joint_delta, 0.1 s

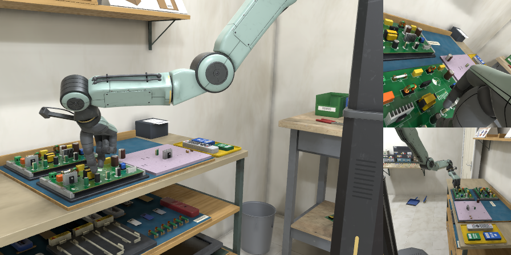R joints -42 31 57 -37 -104 111, 570 262 87, 2 -5 -100, 28 -96 5, 11, tips 19 35 148, 21 76 150, 8 54 78, -13 50 70. Torso joints 825. Base. Camera -158 1022 418, 47 -86 -21, -87 -49 1

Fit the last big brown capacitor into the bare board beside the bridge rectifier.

R516484550489488457501t501499501i500502500m499498509r500499507 B500500500
